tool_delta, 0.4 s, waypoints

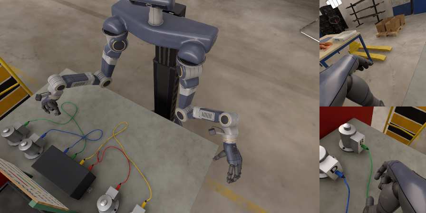R -604 907 564, 6 91 -42, -92 22 34, 27, tips 16 18 107, 16 76 108, 7 44 74, -10 40 65, -21 39 59. L 297 864 246, -24 91 -34, -36 24 90, 96, tips 15 12 123, 21 -106 124, 4 -106 125, -13 -107 122, -28 -104 102. Base. Camera 1838, 1 82 57, 100 -1 0

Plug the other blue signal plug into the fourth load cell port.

R447475448508498462501t500500500i500500500m500500501r500500501l500500500 L500500501 B500500500
